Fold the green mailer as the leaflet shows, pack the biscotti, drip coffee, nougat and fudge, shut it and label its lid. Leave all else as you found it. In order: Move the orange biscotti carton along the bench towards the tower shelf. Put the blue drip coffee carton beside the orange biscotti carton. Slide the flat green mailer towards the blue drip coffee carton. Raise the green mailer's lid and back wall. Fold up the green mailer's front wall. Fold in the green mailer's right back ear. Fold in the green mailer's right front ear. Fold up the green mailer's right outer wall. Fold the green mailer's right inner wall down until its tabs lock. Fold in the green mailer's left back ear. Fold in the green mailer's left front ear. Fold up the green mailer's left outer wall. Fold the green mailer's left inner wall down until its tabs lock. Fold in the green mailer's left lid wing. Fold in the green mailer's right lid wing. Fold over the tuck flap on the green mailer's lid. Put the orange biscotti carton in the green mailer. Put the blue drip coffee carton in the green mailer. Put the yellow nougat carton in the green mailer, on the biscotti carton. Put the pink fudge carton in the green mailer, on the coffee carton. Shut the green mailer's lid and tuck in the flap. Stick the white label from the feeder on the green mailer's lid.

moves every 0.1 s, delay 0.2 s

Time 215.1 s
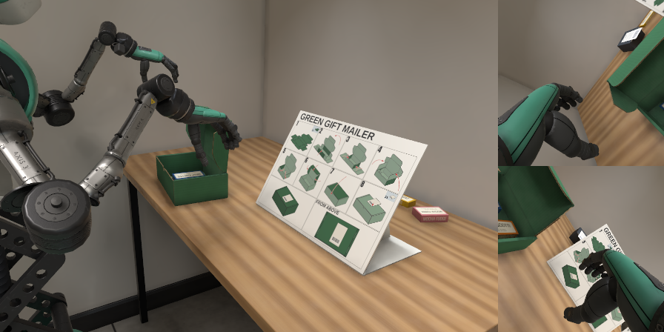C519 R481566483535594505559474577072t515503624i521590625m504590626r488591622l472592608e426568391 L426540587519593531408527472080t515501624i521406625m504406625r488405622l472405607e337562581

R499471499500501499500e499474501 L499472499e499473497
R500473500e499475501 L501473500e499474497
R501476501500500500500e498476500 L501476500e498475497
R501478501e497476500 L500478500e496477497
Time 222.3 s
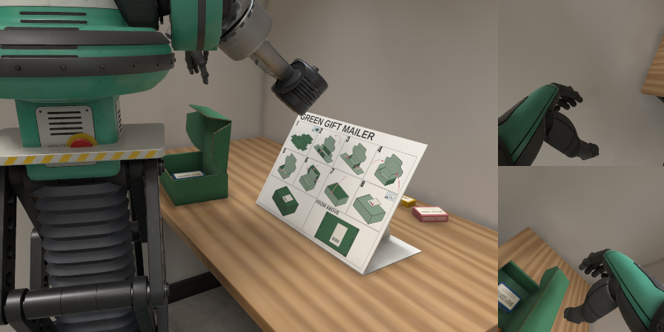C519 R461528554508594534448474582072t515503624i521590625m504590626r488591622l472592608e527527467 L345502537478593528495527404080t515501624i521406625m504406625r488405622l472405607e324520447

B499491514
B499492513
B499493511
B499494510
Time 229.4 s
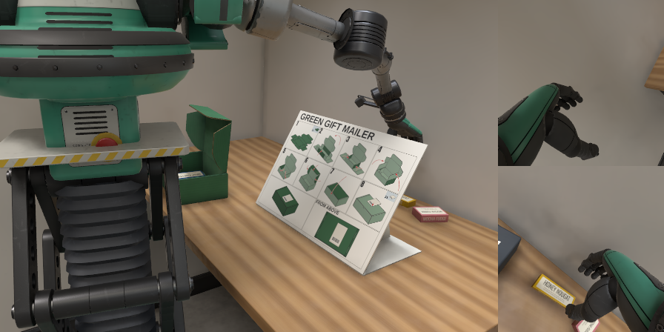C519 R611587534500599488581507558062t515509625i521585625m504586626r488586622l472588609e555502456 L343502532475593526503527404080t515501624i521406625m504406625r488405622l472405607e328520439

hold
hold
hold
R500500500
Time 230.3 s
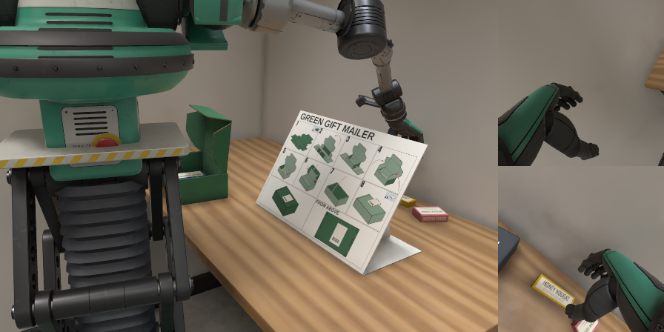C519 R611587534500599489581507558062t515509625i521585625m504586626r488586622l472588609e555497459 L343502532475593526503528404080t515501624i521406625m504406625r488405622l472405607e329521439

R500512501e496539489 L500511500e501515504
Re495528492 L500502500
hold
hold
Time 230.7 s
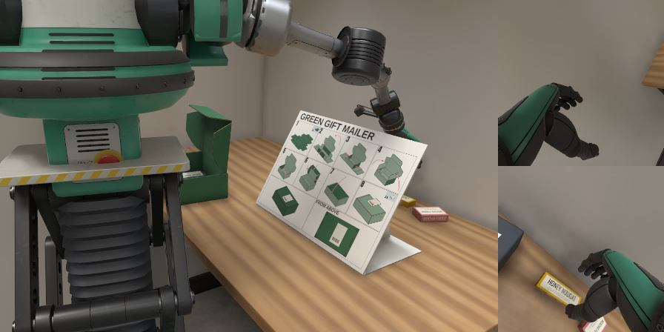C519 R611594534500599489581507558062t515509625i521585625m504586626r488586622l472588609e554512455 L343510532475593526503527404080t515501624i521406625m504406625r488405622l472405607e329529440

hold
hold
R500511499500501500500
R501521497500502501500
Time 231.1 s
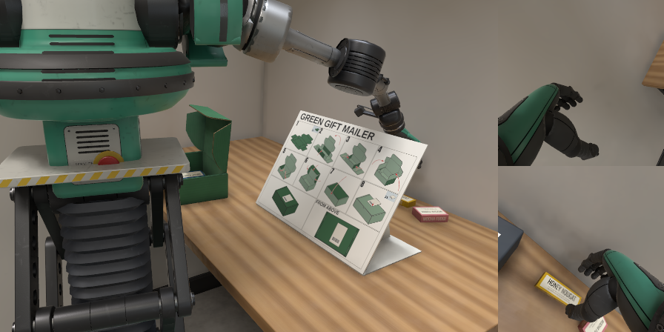C519 R611594534500599489581507558062t515509625i521585625m504586626r488586622l472588609e553515454 L343509531475593526503528404080t515501624i521406625m504406625r488405622l472405607e329529440

R501527496501502501500
R501525496501502500500
R500516497
R500506499
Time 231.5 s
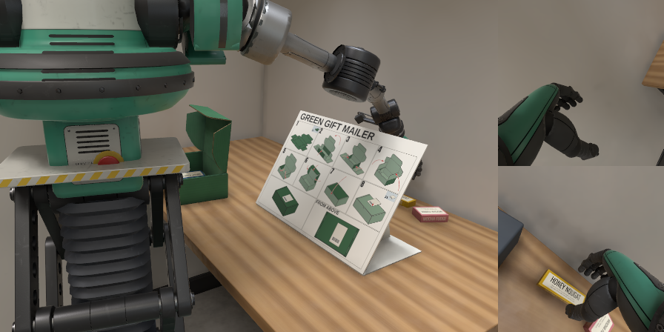C519 R611601533498599489582508556062t515509625i521585625m504586626r488586622l472588609e551519456 L343510532475593526503527404080t515501624i521406625m504406625r488405622l472405607e329529440

hold
hold
hold
hold
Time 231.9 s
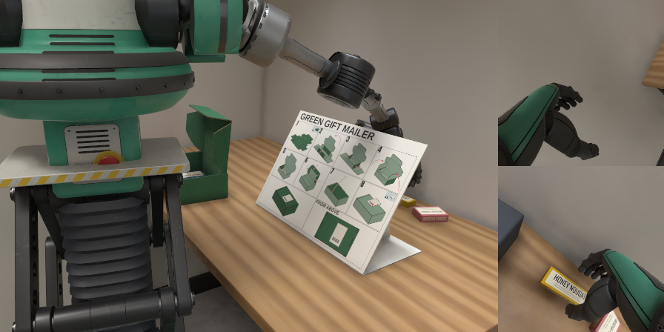C519 R611605532499599489583507555062t515509625i521585625m504586626r488586622l472588609e550522458 L343510532475593526503527404080t515501624i521406625m504406625r488405622l472405607e329529440

Re504491503
Re506485505
Re506483507
Re504486507
Re503487507
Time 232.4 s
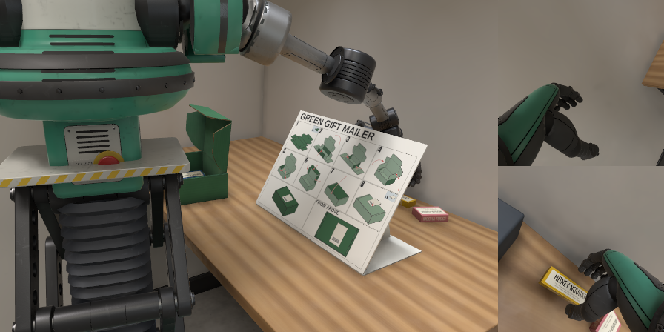C519 R611605532499599489583507556062t515509625i521585625m504586626r488586622l472588609e551519459 L343510532475593526503527404080t515501624i521406625m504406625r488405622l472405607e329529440

Re502489507
R500499499e502490506
Re502490506
R501499500
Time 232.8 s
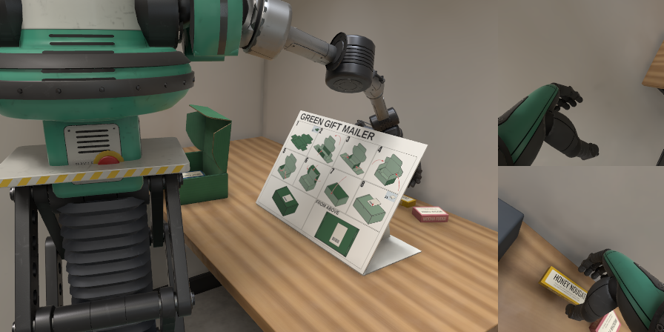C519 R611605532499599489583507556062t515509625i521585625m504586626r488586622l472588609e552513461 L343510532475593526503527404080t515501624i521406625m504406625r488405622l472405607e329529440

hold
hold
hold
R500509499t500502500i500498500m500498500r500498500l500498500
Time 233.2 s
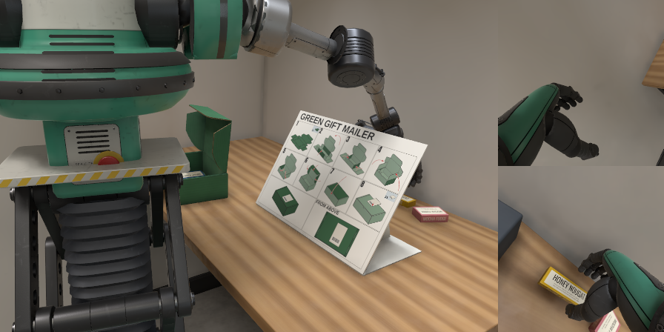C519 R611605532499599489583507556062t515509625i521585625m504586626r488586622l472588609e552511463 L343510532475593526503527404080t515501624i521406625m504406625r488405622l472405607e329529440

R500519499t500504500i500495500m500495500r500495500l500495500
R500525499499500499500t500504500i500495500m500495500
R500523500t500504500i500495500m500495500r500495500l500496500
R499515500t500504500i500495500m500495500r500495500l500495500
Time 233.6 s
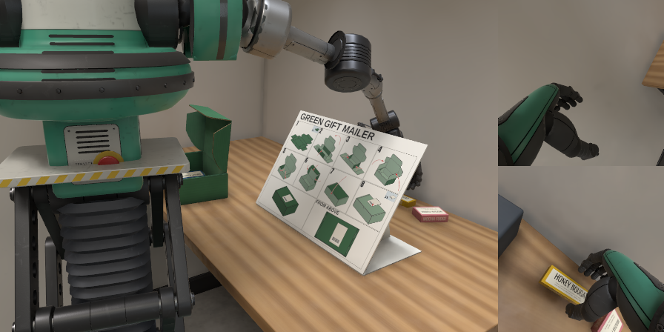C519 R611609532498599489583507556058t515510625i521583625m504584626r488584622l472585609e550515463 L342510532475593526503527404080t515501624i521406625m504406625r488405622l472405607e329529440

Rt500504500i500495500m500494500r500495500
Rt500504500i501495501m500494500r500495500l500496500
Rt500504500i501495500m500494500r500495500l500495500
Rt500504500i500495500m500494500r500495500l500495500
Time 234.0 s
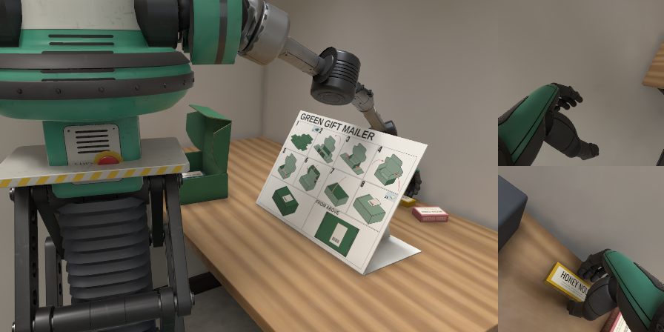C519 R612614532500599489583506555047t515515625i520578625m504577626r488578622l472579609e546522467 L342510532476593526503527404080t515501624i521406625m504406625r488405622l472405607e329529440

Rt500504500i500493500m500494500r500495500l500495500
Rt500505500i500494500m500494500r499495500l500495500
Rt500505500i500494500m500494500r499495500l500495500
Rt500500499i500492499m500499499r500495500l500495500
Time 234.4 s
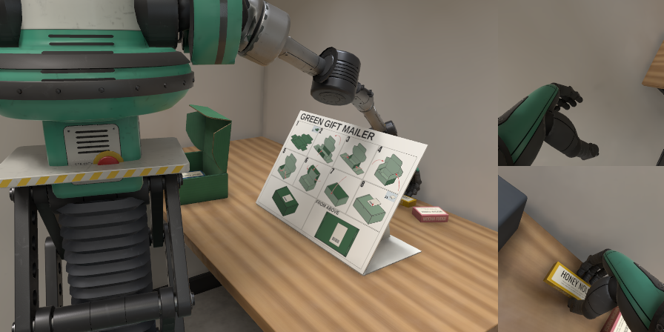C519 R612614532500599489583506555039t515519625i521576626m504570626r488571622l472574609e546522467 L342510531476593526503527404080t515501624i521406625m504406625r488405622l472405607e329529440

Rr500495500l500495500
Ri500493500r501500500l500494500
Rt499501500i501495500r500501500l501494500
Ri501494500l501494500
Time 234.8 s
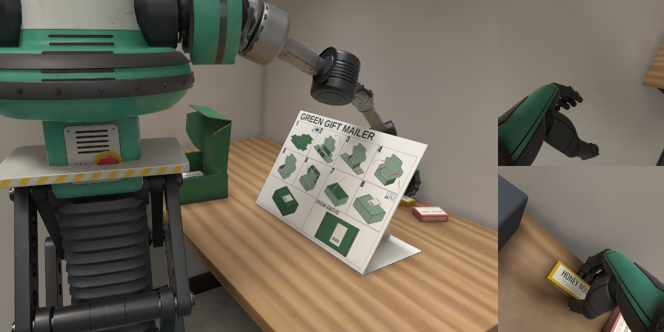C519 R612614532500599489583506555034t516519624i520569625m504568625r487566622l472567609e546522467 L342510532476593526503527404080t515501624i521406625m504406625r488405622l472405607e329529440

Rt500504500i500497499r500499500l500501500
R498501499t501509499i500496499m500498500
Rt501514498i500493498m500497499r500498499
Rt501514498i500492498r500497499
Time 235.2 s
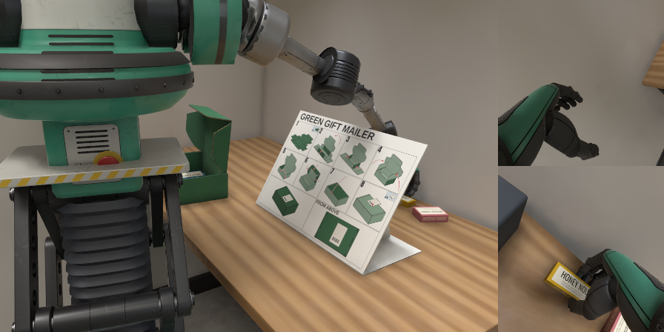C519 R612614532500599489583506555034t515518624i521567626m504568625r487567622l473561609e546522467 L342510531476593526503527404080t515501624i521406625m504406625r488405622l472405607e329529440

R499500499t501514498i500491498m500495499l500498500
Ri499490498r500498500
hold
R500499500t500514497
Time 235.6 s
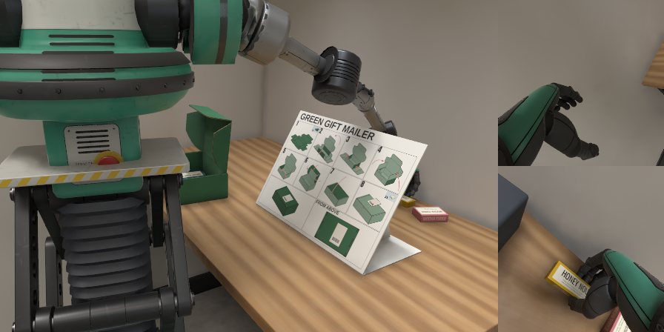C519 R612614532500599489583506555031t516521624i521567626m504567625r487566622l472564609e547521466 L342510532475593526503527404080t515501624i521406625m504406625r488405622l472405607e329529440

R501491499
R500481500
R498471504
R494468509
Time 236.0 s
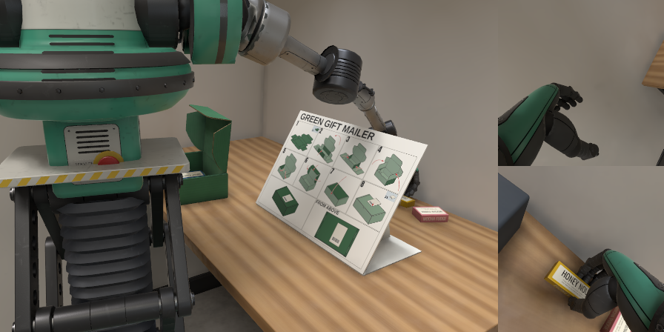C519 R611613532500599489583507555030t516521625i520567626m504566625r487565622l472562609e547520465 L342510532475593526503527404080t515501624i521406625m504406625r488405622l472405607e329529440

R492466514
R490466517
R489466518
R490469517
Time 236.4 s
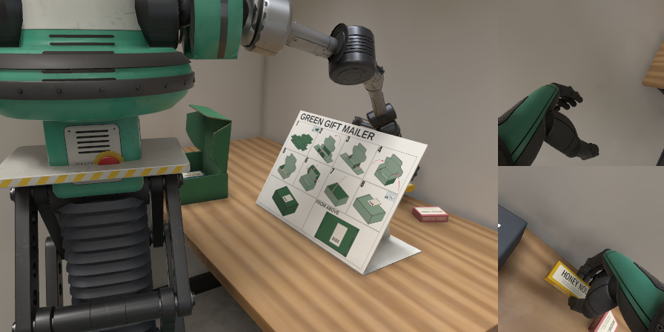C519 R610601535500599489583507556030t516521625i520567626m504566625r487566622l472562609e553509463 L343509532475593526503527404080t515501624i521406625m504406625r488405622l472405607e329529440

R493479511
hold
hold
hold
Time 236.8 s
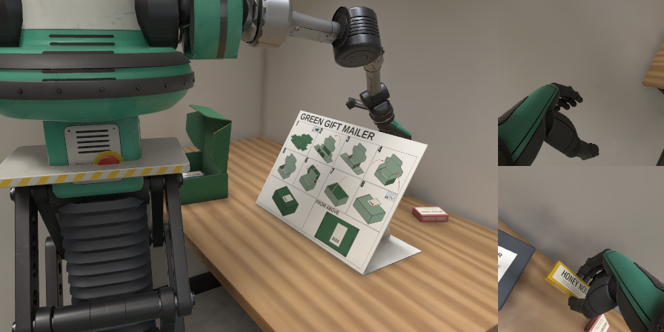C519 R606589542500599489583507556030t516521625i520567626m504566625r487566622l472562609e554501464 L343510532475593526503527404080t515501624i521406625m504406625r488405622l472405607e329529440

hold
hold
hold
R499500500e500504497
Re501510496
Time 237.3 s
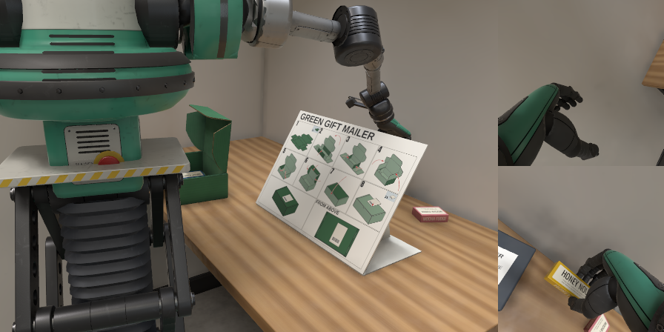C519 R605589542499599489583507556030t516521625i520567626m504566625r487566622l472562609e554500464 L343510532475593526503527404080t515501624i521406625m504406625r488405622l472405607e329529440

Re500513492
R500500500e499518491
Re498523491
R499500500e496527491
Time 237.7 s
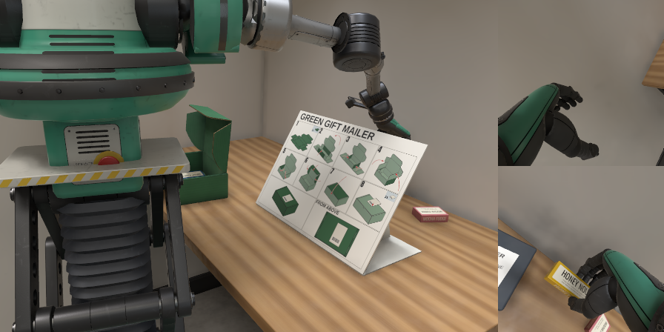C519 R605589542499599489583507556030t516521625i520567626m504566625r487566622l472562609e554503462 L343510532475593526503527404080t515501624i521406625m504406625r488405622l472405607e329529440

Re494528492
Re491530494
R499500501e488530497
Re486530500
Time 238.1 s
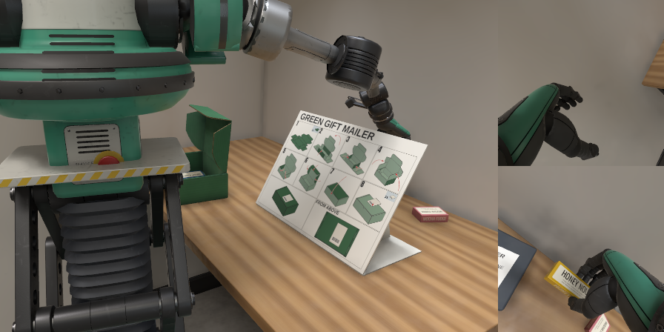C519 R606589542500599489583507555030t516521625i520567626m504566625r487566622l472562609e553513459 L343510532475593526503527404080t515501624i521406625m504406625r488405622l472405607e329529440

R499500501e484528503
R499500501500500501500e482527506
Re483522508
R499500500
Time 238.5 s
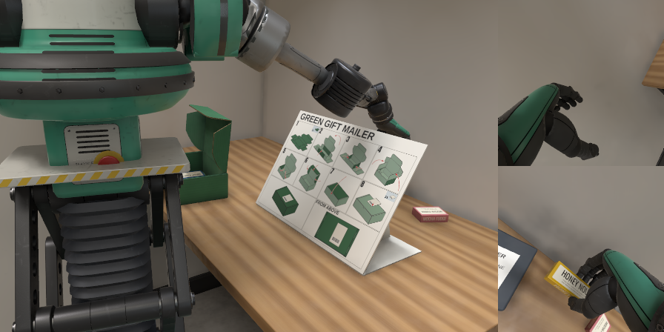C519 R606589542500599489583507555030t516521625i520567626m504566625r487566622l472562609e547526458 L343510532475593526503527404080t515501624i521406625m504406625r488405622l472405607e329529440

hold
hold
hold
R490476505
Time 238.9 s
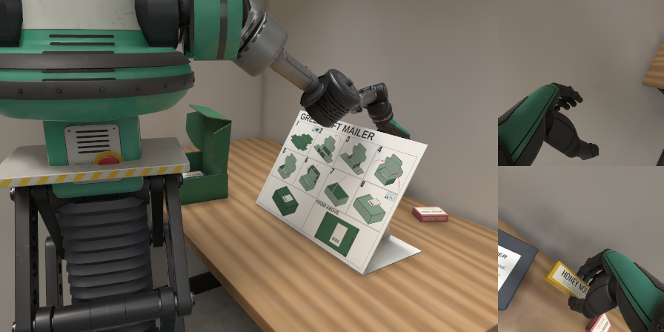C519 R605589542499599488583507555030t516521625i520567626m504566625r487566622l472562609e543531460 L343510532475593526503527404080t515501624i521406625m504406625r488405622l472405607e329529440

R481453509500499499500
R474440512501498499500
R470443512500497500500
R463449515500493500500
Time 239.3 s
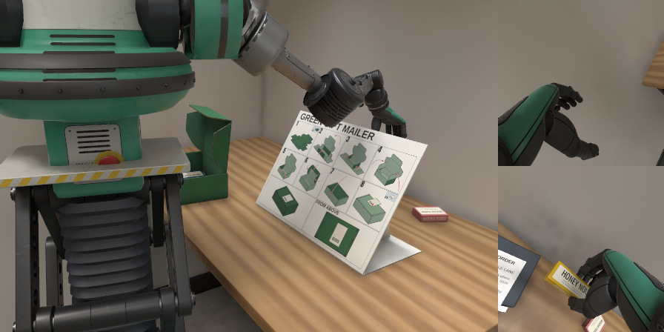C519 R601578544500599489583506556030t516521625i520567626m504566625r487566622l472562609e544530458 L343510532475593526503527404080t515501624i521406625m504406625r488405622l472405607e329529440

R456456518499489499500
R448466519499485499500
R443472519499482498500
R440477519499480498500t499514497
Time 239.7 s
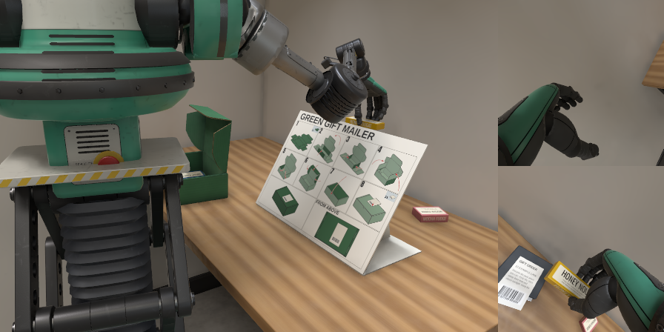C519 R585559550503599489576505564030t516521625i520567626m504566625r487566622l472562609e546528458 L343510532475593526503527404080t515501624i521406625m504406625r488405622l472405607e329529440

R440477519499479498500
R440477519499479499500
R441478519499479498500e502487515
R440479517499479498500
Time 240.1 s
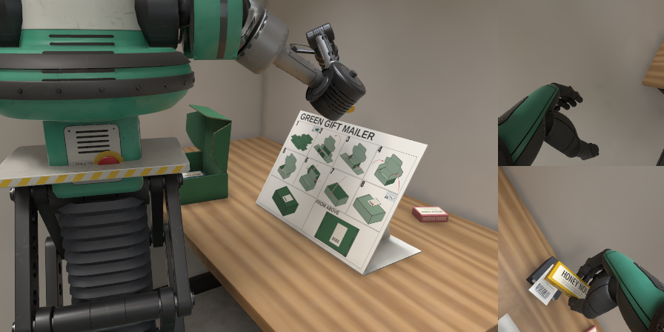C519 R565550556509599489559503580030t515521624i520567626m504566625r487566622l472562609e545528460 L343510532475593526503527404080t515501624i521406625m504406625r488405622l472405607e329529440

R439481513499480498500
R437485506499480499500
R435489499499481499500
R435494492499482499500
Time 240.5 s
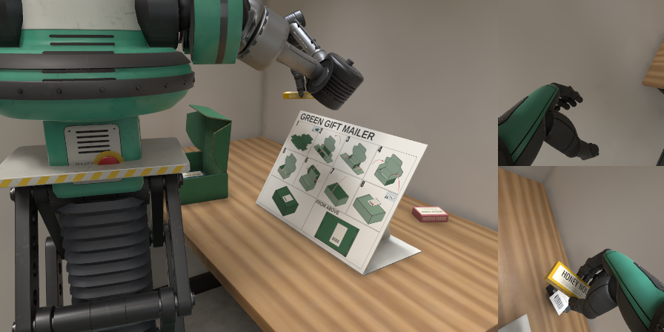C519 R538541563516598492531503595030t515521624i520566626m504566625r487566622l472562609e545523466 L343510532475593526503527404080t515501624i521406625m504406625r488405622l472405607e329529440

R435497486499483498500
R436500483499483498500
R436500482499484499500
R436500482499484499500
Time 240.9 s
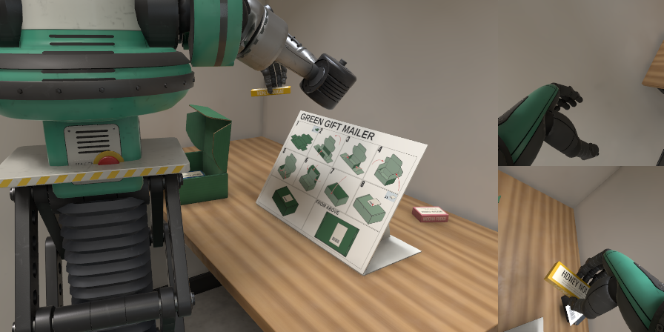C519 R512539559521598495507503600030t515521624i520566626m504566625r487566622l472562609e543524470 L343510532475593526503527404080t515501624i521406625m504406625r488405622l472405607e329529440

R437500482499484499500
R437500482499484499500
R437500482499484499500
R437501482499484498500
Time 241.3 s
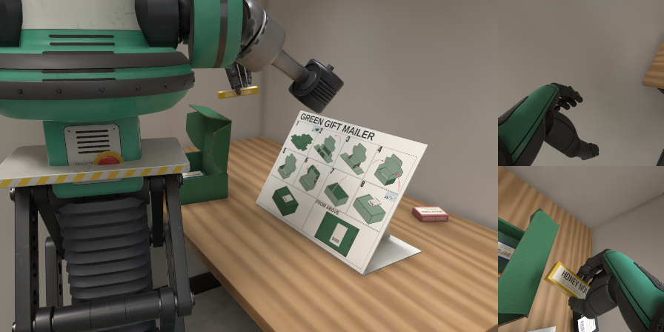C519 R487539551524597499485504599030t515521624i520566626m504566625r487566622l472562609e537527476 L343510532475593526503527404080t515501624i521406625m504406625r488405622l472405607e329529440

R438503481499485498500
R440510480499487499500
R443518478499490500500
R449528477
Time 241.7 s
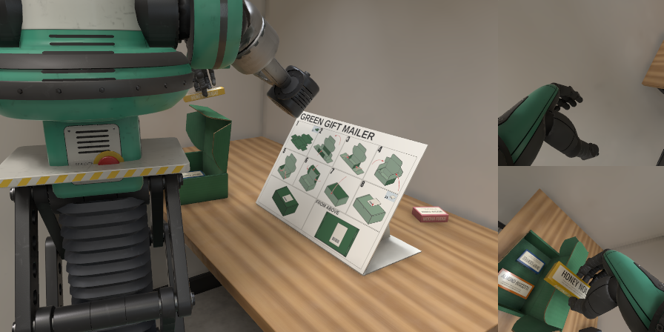C519 R462540543527596504465506593030t515521624i520566626m504566625r487566622l472562609e526532484 L343510532475593526503527404080t515501624i521406625m504406625r488405622l472405607e329529440

R455536477500498500500
R464546480
R474553484
R493557493
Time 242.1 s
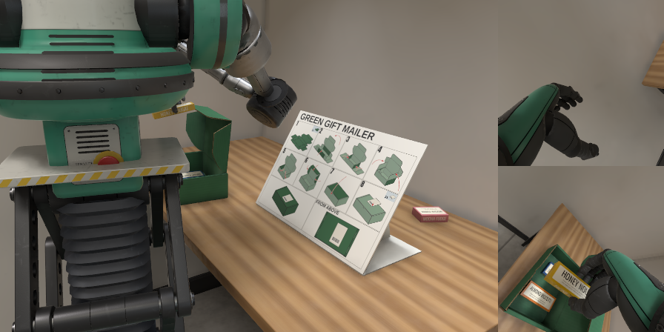C519 R442552534527596505458507591030t515521624i520566626m504566625r487566622l472562609e513538486 L342510532475593526503527404080t515501624i521406625m504406625r488405622l472405607e329529440

R510559501e520506480
R522560507
R524556509
R516535506
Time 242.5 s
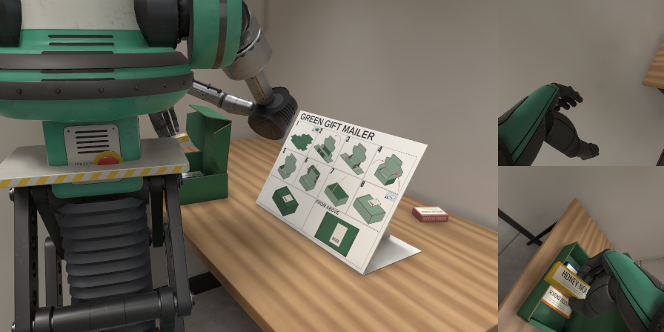C519 R440576532527596505458507591030t515521624i520566626m504566625r487566622l472562609e514544479 L342510532476593526503527404080t515501624i521406625m504406625r488405622l472405607e329529440

R507513503
hold
hold
hold
